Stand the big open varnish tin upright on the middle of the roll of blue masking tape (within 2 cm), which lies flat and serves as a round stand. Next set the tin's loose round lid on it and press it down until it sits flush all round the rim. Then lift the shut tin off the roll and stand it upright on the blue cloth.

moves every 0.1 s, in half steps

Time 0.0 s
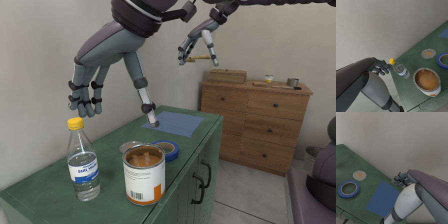C520 R532515425500600500412500547114t515476637i521609641m504609641r487610636l472611618e645472389 L484530327500600500588500453114t515524637i521391641m504391641r487390636l472389618e575472251

R502498499 L502498499t503499500i500496499m500496500r500496500l499498499
Lt500492502i501486495m500489498r499489497l497495497
Lm500489498r499489497l497495497
Li501487495m500491499r499490497l498495497
Li501493497m500494500r499494499l499496497
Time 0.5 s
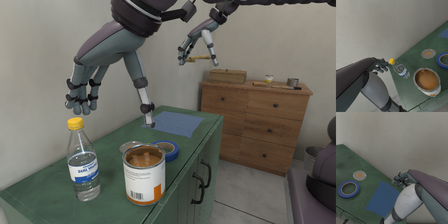C520 R532515425500600500412500547114t515476637i521609641m504609641r487610636l472611618e644472389 L484530327500600500588500453114t515517639i522375635m504378639r486377633l469384615e575472251

Lm500495500r499495500l499496497
Lm500495500r500496500l499496497
Lm500495500l499496497
Lm500496500l499496497
Lt500501500m500497500l499496497
Lt500502500l499496497
Lt500503499
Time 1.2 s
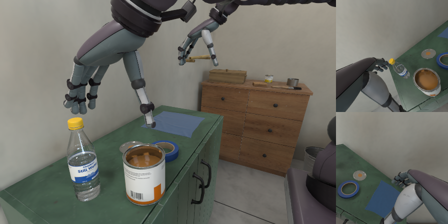C520 R532515425500600500412500547114t515476637i521609641m504609641r487610636l472611618e644472389 L484530327500600500588500453114t515519639i523372634m504369639r486372633l468383614e575472251

Lt500501500l500496497
hold
hold
Lt500498500
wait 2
L503498498t500502500
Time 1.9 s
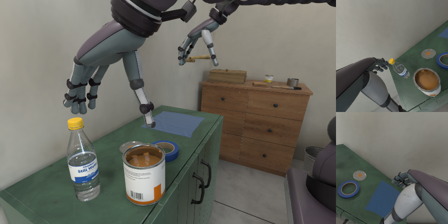C520 R532515425500600500412500547114t515476637i521609641m504609641r487610636l472611618e644472389 L484530327500600500588500453114t515517639i523372634m504369639r486372633l468381613e575472251

hold
Lt500501500
Lt500498500
hold
hold
L503500501t500502500
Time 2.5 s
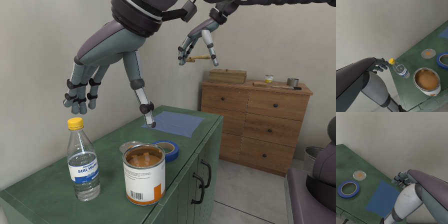C520 R532515425500600500412500547114t515476637i521609641m504609641r487610636l472611618e644472389 L484530326500600500588500453114t515517639i523372634m504369639r486372633l468381613e575472250

L507506510503504498500
L513518523507508496500t500501500
L521536541512516492500t500498500
L525552558517522489500
L531566574520526487500
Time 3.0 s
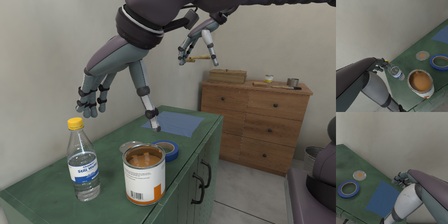C520 R532515425500600500412500547114t515476637i521609641m504609641r487610636l472611618e645472389 L487535332504600505585499447114t515518639i523372634m504369639r486372633l468381613e574472252

L532576580523528484500t500501500
L533580574522526485500t500502499
L528582563518522488500
L519568543514514493500t500501500
L511554524509508496500t499502500
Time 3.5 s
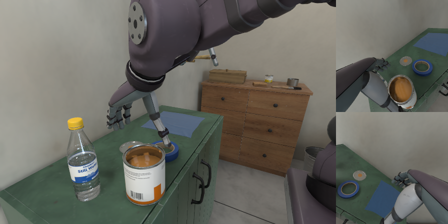C520 R532515425500600500412500547114t515476637i521609641m504609641r487610636l472611618e645472389 L493550347515598516574499433114t515519639i523372634m504369639r486372633l468381613e566472257

L507532510t500501500
L504516502t500497501
hold
hold
Lt500499500
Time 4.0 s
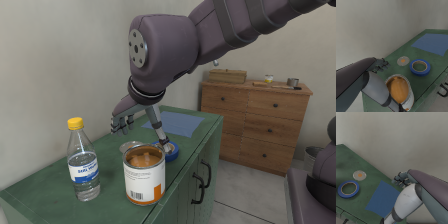C520 R532515425500600500412500547114t515476637i521609641m504609641r487610636l472611618e645472389 L493555348516597518573500432114t515517640i523372634m504369639r486372633l468381613e565472258

hold
L502500499
L502512499t500502499
L502526499
L502546499t500502499
L502558499t500502499
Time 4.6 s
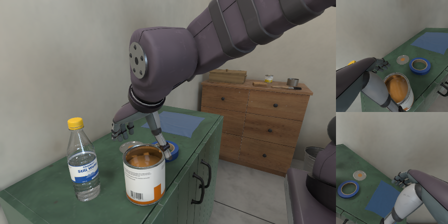C520 R532515425500600500412500547114t515476637i521609641m504609641r487610636l472611618e644472389 L493560348516597518573500432114t515518639i523372634m504369639r486372633l468381613e563472259

L502556499
L502548499t500502500
L502528499500500500500
L503514498
L502504499t500497501
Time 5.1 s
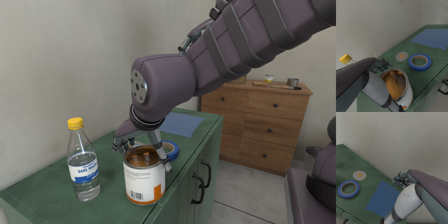C520 R532515425500600500412500547114t515476637i521609641m504609641r487610636l472611618e645472389 L493567348516597518573500432114t515521639i523372634m504369639r486372633l468380613e560473261

Lt500496501
hold
Lt500499500
Lt499499499i499511505m500509502r501508502
Lt497498499i499513505m500513504r501513505
Lt495486503i499513505m500512503r501513504
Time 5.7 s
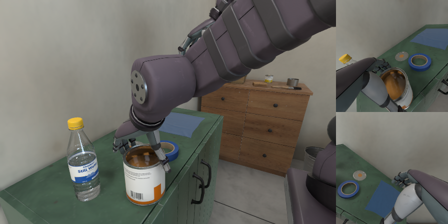C520 R532515425500600500412500547114t515476637i521609641m504609641r487610636l472611618e645472389 L493567348516597518573500432114t515516639i522378637m504374640r487376634l468380613e560473261

Lt497476505i499511503m500509501r500510502
Lt499478505i499514504m500506500
Lt501484502i498514503m500506499r500505500
Lt501484502i498514503m500507500r500506500
Lt501477501r501506500
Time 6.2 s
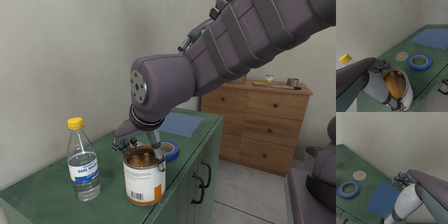C520 R532515425500600500412500547114t515476637i521609641m504609641r487610636l472611618e645472389 L493567348516597518573500432099t511500643i521387639m504385641r487389637l468380613e560473261

Lt498474501
Lt497473500i499513503
Lt497475500i499514503m501507501
Li499515503
hold
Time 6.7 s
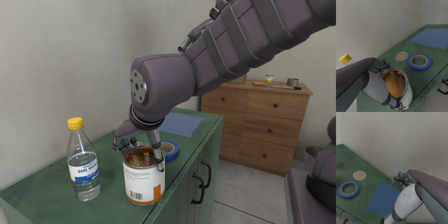C520 R532515425500600500412500547114t515476637i521609641m504609641r487610636l472611618e645472389 L493567348517597517573500432099t509498644i521385639m504384641r487388636l468380613e560473261

hold
L503486498
L502468499
L503438508501502502500
L504412524501508502500
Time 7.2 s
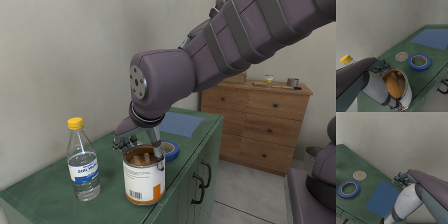C520 R532515425500600500412500547114t515476637i521609641m504609641r487610636l472611618e645472389 L493564348517597517573499432099t507499643i521386639m504384641r487387636l468380613e561472261

L513410559501518502500
L520428593501528502500
L527456622501534502500
L531478638501538502500
L533492645501540502500
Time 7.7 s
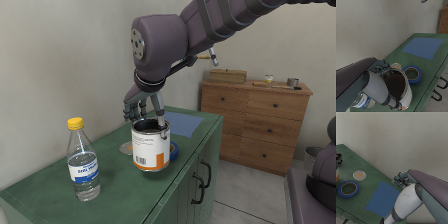C520 R532515425500600500412500547114t515476637i521609641m504609641r487610636l472611618e645472389 L497553366520597514560499420099t507499643i521386639m504384641r487388636l468380613e556473268

L533500642503540501500
L529510628503536501500
L525518604503530501500
L517524571503520501500
L510526539
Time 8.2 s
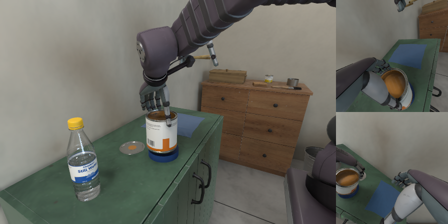C520 R532515425500600500412500547114t515476637i521609641m504609641r487610636l472611618e645472389 L502556390523597509540499408099t507499643i521386639m504384641r487388636l468380613e544479284

L506518515
L503508505501502502500
hold
hold
hold
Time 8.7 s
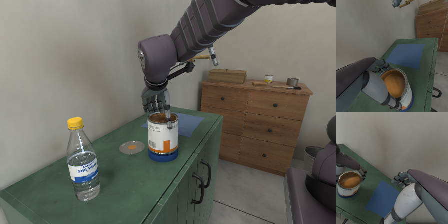C520 R532515425500600500412500547114t515476637i521609641m504609641r487610636l472611618e645472389 L503559393523597508537499407099t507499643i521386639m504384641r487388636l468380613e542480286

hold
L501500497
L501508497
hold
hold
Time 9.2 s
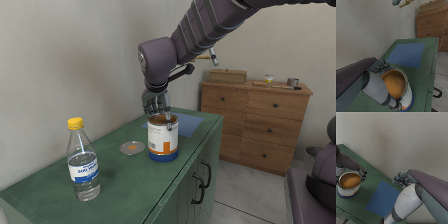C520 R532515425500600500412500547114t515476637i521609641m504609641r487610636l472611618e645472389 L503561393523597509537499407099t507499643i521386639m504384641r487388636l468380613e542480286

L501498497
hold
hold
Lt517525494i501487495m500489498r499488497
Lt521527493i502487495m500486496r498487496
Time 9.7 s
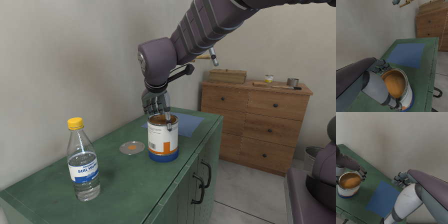C520 R532515425500600500412500547114t515476637i521609641m504609641r487610636l472611618e645472389 L503561393523597508537499407101t509500643i522385639m504383641r487387636l468380613e542480287

Lt522526493i502487495m500486496r498487496
L503504498t503508497i501491496m500492498r499492498
Lt491497501i500497499m500497501r501496500
Lt487493503i499500500
Lm500501501
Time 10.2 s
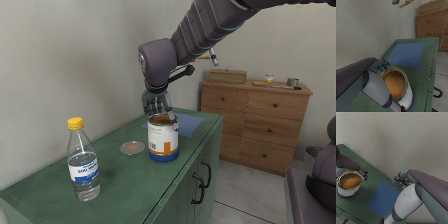C520 R532515425500600500412500547114t515476637i521609641m504609641r487610636l472611618e645472389 L503561393522597509537500407114t519521638i523371633m504368638r486371632l468380613e542480286

Lt496497501
Lt499497500
hold
hold
Lt499502499
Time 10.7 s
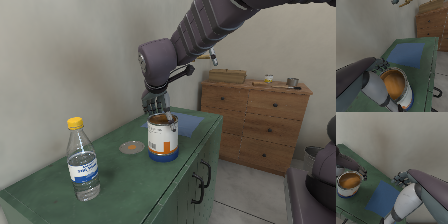C520 R532515425500600500412500547114t515476637i521609641m504609641r487610636l472611618e645472389 L503561393522597509537500407114t515517639i522372634m504369639r486371632l468380613e542480286

Lt499504499
hold
hold
Rt513511504i501509497m500504500r500501500
Rt552542500i502520493m500517499r499509499l499502499 Lt500499500
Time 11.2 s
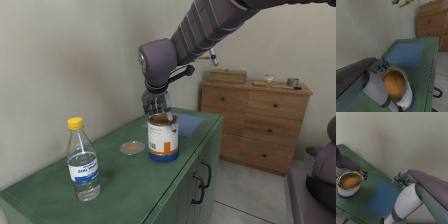C520 R532515425500600500412500547114t518477638i521611640m504610641r487610636l472611618e645472389 L503561393522597509537500407114t514520638i522372634m504369639r486371632l468380613e542480286

Rt570580481i504538480m500539493r498526494l496508495
Rt550605456i504532481m500546485r496542482l492517487
Rt501600446i504527479m500539479r496535482l489519484 Lt500501500
Rt477564463i502514487m500519485r497520485l491517483
Rt476531481i501507493m500508492r498507493l495508492
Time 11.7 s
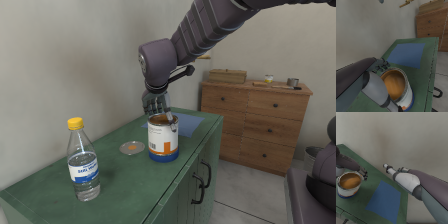C520 R532515425500600500412500547039t575608588i527657613m504666621r483656617l461630604e645472389 L503561393522597509537500407114t514520638i522372634m504369639r486371632l468380613e542480286

Rt489509495i500493505m500497502r499502498 Lt500499500
Rt498499502i497462519m501475515r501488508l500498501
Rt501496505i496438513m501444517r503458518l503480510
Rt503495505i497443500m501429505r504436510l507455509 Lt500501500
Rt507494503i498460489m500447493r504439496l508445498
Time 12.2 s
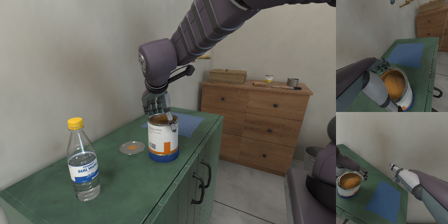C520 R532515425500600500412500547000t566613587i523598627m505611637r485615632l464607615e645472389 L503561393522597509537500407114t514520638i522372634m504369639r486371632l468380613e542480286

Rm500473491r502465491
Rt504497501r501487495 Lt500499500
Rm500497498r500495497l500495497
Rt521477509r500497498l500497497
Rt522476509 Lt500501500
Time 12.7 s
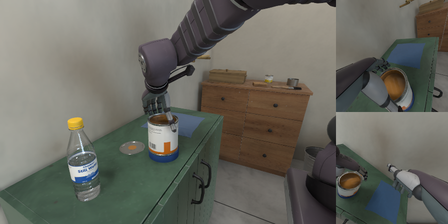C520 R532515425500600500412500547000t572609589i522580619m505584627r487579621l469569605e645472389 L503561393522597509537500407114t514520638i522372634m504369639r486371632l468380613e542480286

Rt521475507
Rt516472506
Rt514471505 Lt500499500
Rt514470501
Rt512469499
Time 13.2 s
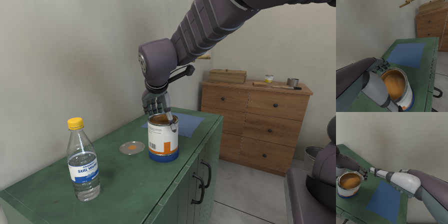C520 R532515425500600500412500547008t606559602i522580619m505584627r487578621l469568603e645472389 L503561393522597509537500407114t514520638i522372634m504369639r486371632l468380613e542480286

Rt511469497 Lt500501500
Rt510470494
Rt506469494
Rt501467495 Lt501499500
Rt499467493 Lt501498500
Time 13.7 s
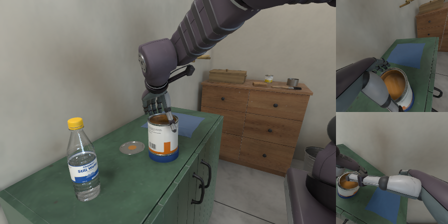C520 R532515425500600500412500547056t619510595i522580619m505584627r487578621l469568603e645472389 L503561393522597509537500407114t515520638i522372634m504369639r486371632l468380613e542480286

Rt497468491
Rt497475492 Lt499501500
Rt497484495 Lt499502500
Rt496492499
Rt492493506 Lt500499500
